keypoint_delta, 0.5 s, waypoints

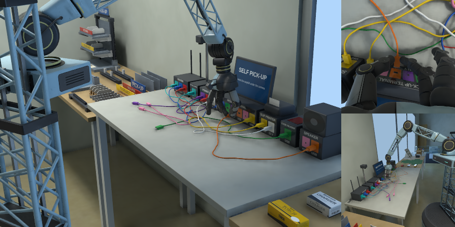R 220 648 1838, 11 99 -4, -59 10 80, 12, tips 0 -21 175, 30 94 176, 0 14 177, -30 95 176. Base. Camera 705, -1 33 94, 100 4 0

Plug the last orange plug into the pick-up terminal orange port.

R519500507492501513506499494t500514494i500500500m500482492r500500500 B500500500
